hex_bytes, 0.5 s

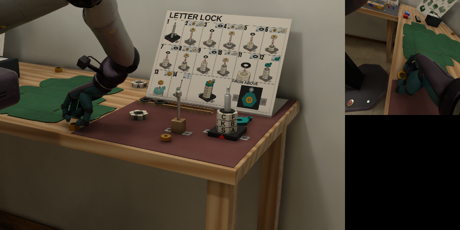R -265 454 1247, -26 93 -27, -72 0 69, 19, tips 17 23 106, 17 71 107, 6 43 75, -10 40 66, -21 39 59. Base. Camera 465, 0 32 95, 100 -1 0

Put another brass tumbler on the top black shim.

7FD80180E800800800DED80B84580280E7BE7FF800800800800800800800800800800800800
